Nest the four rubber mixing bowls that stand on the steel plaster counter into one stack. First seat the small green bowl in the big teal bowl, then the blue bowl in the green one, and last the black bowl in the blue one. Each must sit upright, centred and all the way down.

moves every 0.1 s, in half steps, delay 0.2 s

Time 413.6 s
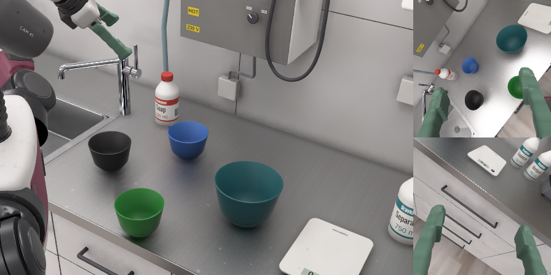C532 R550701379530550581595477479100e474676331 L461607512553573542535526410100e383581521

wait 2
L500506500498500502500
L502516500497500506500
L504526501495500511500
L502536502494498513500
L502546500490498517500
L500556500489500522500
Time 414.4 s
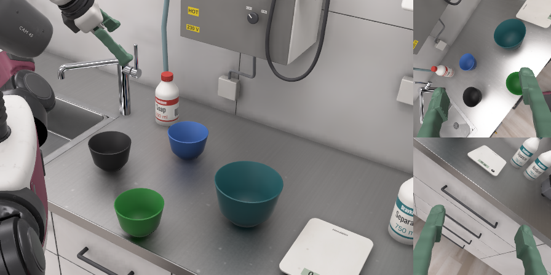C532 R550701379530550581595477479100e474676331 L461612512549577540534526410100e385580522

L494564499485498524500
L490572497484496528500
L483578494482498531500
L474582489480496533500
L464586487479494535500
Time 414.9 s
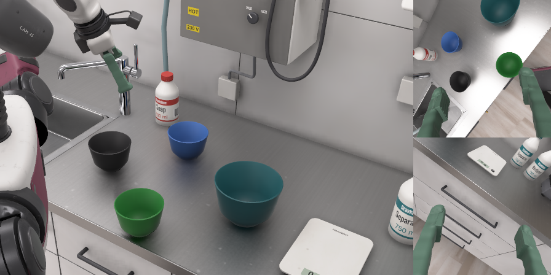C532 R550701379530550581595477479100e474676331 L460629512528591530531521407100e393580526

L453586482477494538500
L444584477475492540500
L436578473473490540500
L425572466471488540500
L418566463471486540500
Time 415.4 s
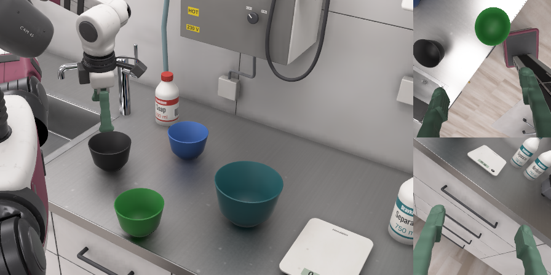C532 R550702379530550581595477479100e474676331 L449651508496599512530512406100e403585534

L426564462470488534500
L460562471474490514500
L502558484481494491500e473610536
L529556492485496478500e472620528
L540556497490496473500e478614515
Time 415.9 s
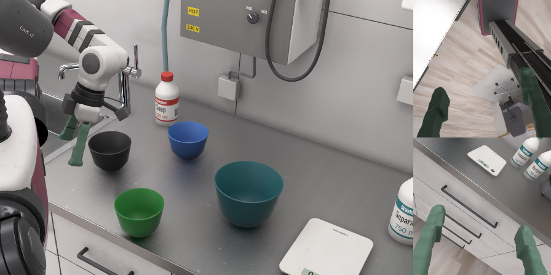C532 R550702379530550581595477479100e474676331 L431672498468593481540495408100e405602543

L546558500498498470500e485608506
L554562511508504467500e492606497
L562562522517508463500
L567554529523506464500
L569544531526504468500
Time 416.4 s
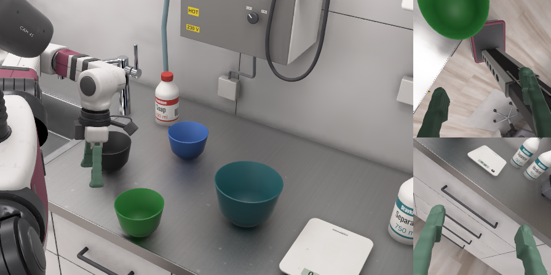C532 R550701379530550581595477479100e474676331 L444689499495597478536481408100e400634547

L566534527526502470500
L562526524522498473500
L556518523521496477500
L549514519517494479500
L540510515514494482500
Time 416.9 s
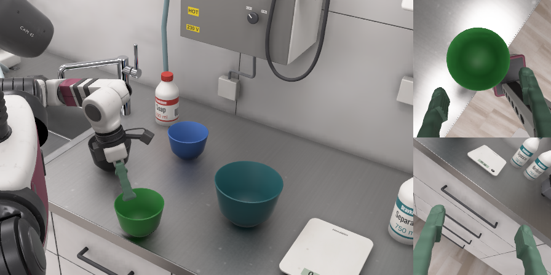C532 R550702379530550581595477479100e474676331 L460699506520598498530491405100e402657542

L534506511512494486500
L525502509511494490500
L517502506507496493500
L510500503503498495500
L504500501
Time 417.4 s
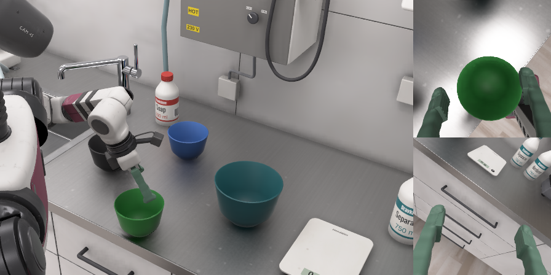C532 R550702379530550581595477479100e474676331 L472702510534593513535500406100e406668536

hold
hold
L496506499500498500460
L494514497500498500460
L491516495500500498460
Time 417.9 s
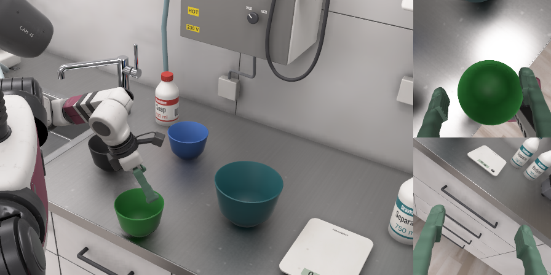C532 R550701379530550581595477479100e474676331 L473702510536592514536500407100e406669535

L491516495
L491514495502498500500
L494516497502498500463
L493522495
L491532495
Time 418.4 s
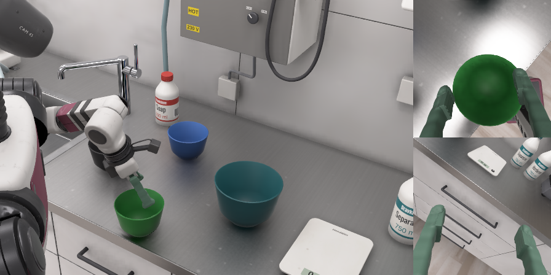C532 R550701379530550581595477479100e474676331 L470706509536592515537500407081e403673532

L494548497500498500500
L496558499
L498552498
L500538500500500498515
L500520500
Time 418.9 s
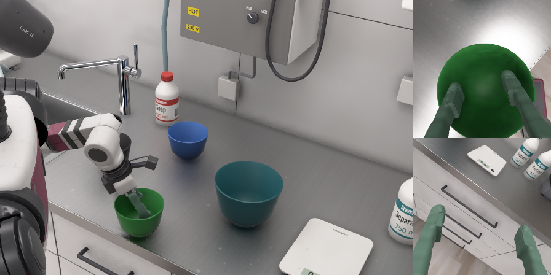C532 R550701379530550581595477479100e474676331 L469719508536592515538500408057e395680522

L500506500500500500500
L500500500
hold
hold
hold
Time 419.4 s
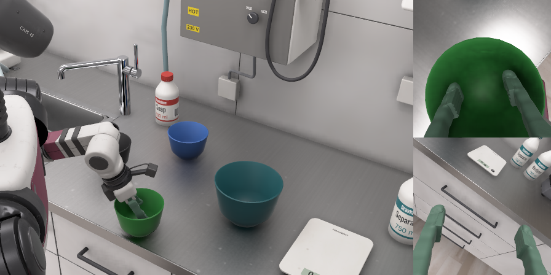C532 R550702379530550581595477479100e474676331 L469723508537592515538500408062e392683518

hold
hold
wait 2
L506472501500502500500
L517444504500506500500
L542432510500506500500
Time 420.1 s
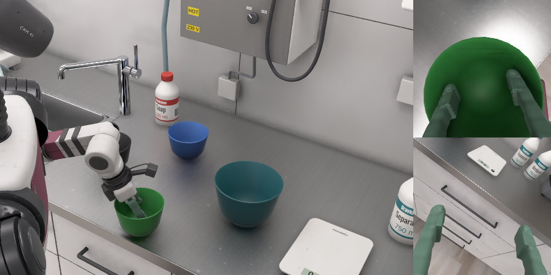C532 R550702379530550581595477479100e474676331 L469723508537592515538500408069e392683518

L567430515500506500500
L579432517500506498500
L583434519500506498500
L583438519500506500500
L583440519500506498500
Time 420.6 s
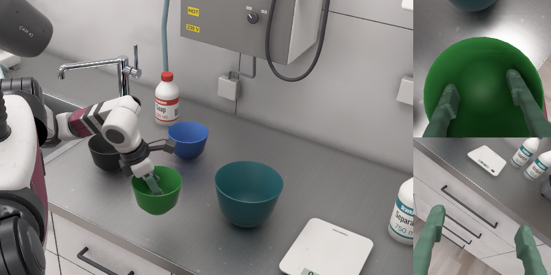C532 R550701379530550581595477479100e474676331 L482705511538592513533500406069e412676530

L587444518499506496500
L592452522500504498500
L596466523500502498500
L600480523500502498500
L600496523502502498500
